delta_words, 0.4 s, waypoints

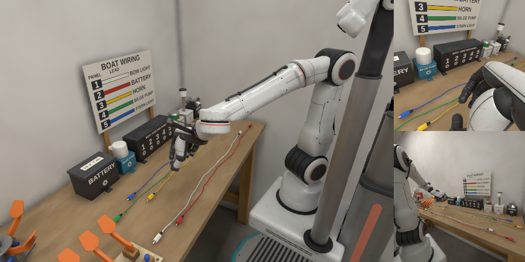R -107 500 715, -43 90 -5, -14 -2 99, 13, tips 24 40 153, 25 87 154, 9 62 104, -14 58 92, -30 56 84. Base. Camera 1459, -1 46 89, 100 3 0

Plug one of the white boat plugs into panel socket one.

R left 6 down 33 near 94 tipnear 3 ccw 25 tipright 4 open 2t500501502i499505502m500500502r500500501l500500501 B500500500
